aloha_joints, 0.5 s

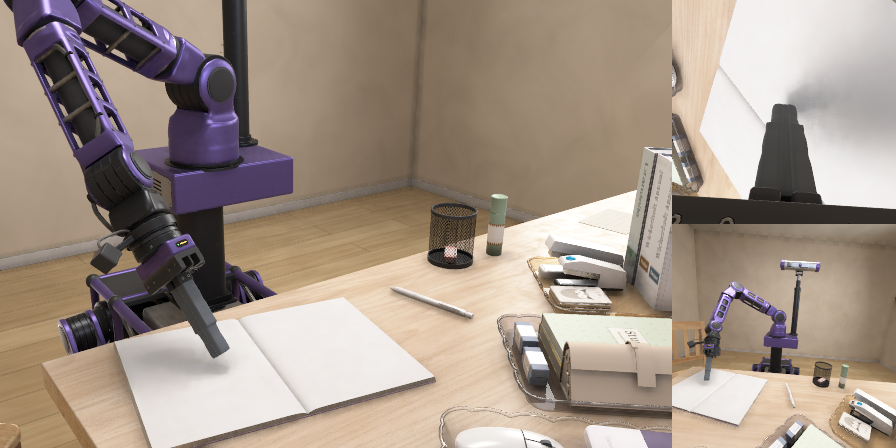R joints 75 59 48 104 -11 11 -150, 547 -258 785, 61 21 -76, -72 -25 -64, 0. Torso joints 56. Camera 1202 -590 1193, -74 59 -32, 61 79 2
[1.303, 1.035, 0.831, 1.819, -0.189, 0.195, -2.613, 0.00, 0.056]

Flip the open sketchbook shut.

[1.300, 1.049, 0.825, 1.816, -0.195, 0.186, -2.616, 0.00, 0.056]
